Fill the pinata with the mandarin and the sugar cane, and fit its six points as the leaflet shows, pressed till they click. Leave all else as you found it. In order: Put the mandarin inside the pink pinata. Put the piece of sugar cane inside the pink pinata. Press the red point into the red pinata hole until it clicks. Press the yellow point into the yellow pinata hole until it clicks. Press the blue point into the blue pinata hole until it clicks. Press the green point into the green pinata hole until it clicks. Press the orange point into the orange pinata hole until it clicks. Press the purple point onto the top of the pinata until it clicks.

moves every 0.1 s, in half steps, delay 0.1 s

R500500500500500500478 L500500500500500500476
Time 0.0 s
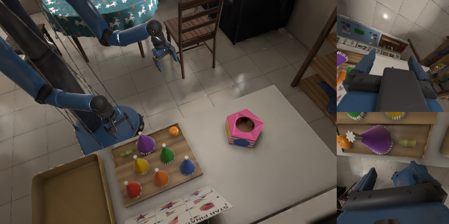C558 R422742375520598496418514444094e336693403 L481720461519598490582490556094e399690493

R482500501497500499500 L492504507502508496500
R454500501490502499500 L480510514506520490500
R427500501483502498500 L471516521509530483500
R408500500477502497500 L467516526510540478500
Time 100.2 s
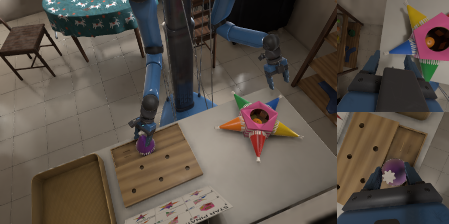C558 R443751362468585459421500561062e465693466 L622730422533586462408521467070e550691504

hold
R500500500500500500497
hold
R500500500500500500497
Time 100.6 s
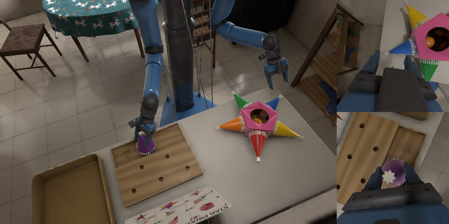C558 R443751362468585459421500561058e465693466 L622730422533586462408521467070e550691504

R502496501
R504472501
R508446501500500500497
R532428504500498500500
R558420509500494500500
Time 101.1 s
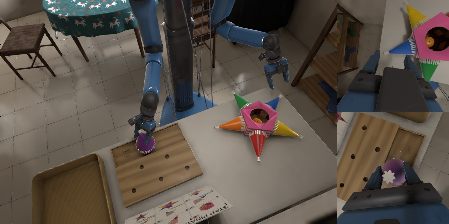C558 R444745363468585459421500561058e465693467 L622730422533586462408521467070e550691504

R580424512500484500500
R599432514500474500500
R611444516500470500500
R615454515503468499500
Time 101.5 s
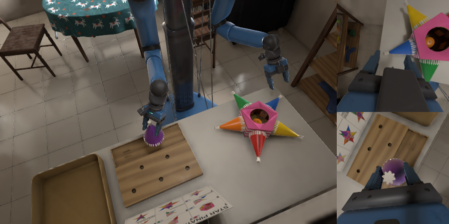C558 R461729365473585455414500551058e460692469 L622730422533586462408521467070e550691504

R620464514503466499500
R621470515501464498500
R623476518501462498500
R625478518501462498500
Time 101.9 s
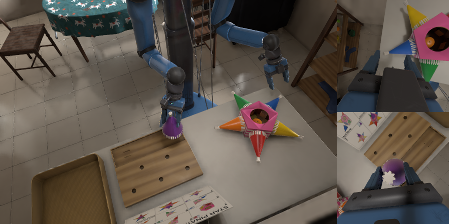C558 R490719370487585450403500525058e455693462 L622730422533586462408521467070e550691504

R627482517500462500500
R629488518500460500500
R628492519501460498500
R628494519501460498500
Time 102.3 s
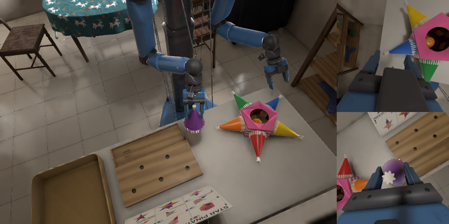C558 R514716373499585448400499500058e459694454 L622730423533586462408521467070e550691504

R628496519501460498500
R630500520501460498500
R630502520503460499500
R628504519501462498500
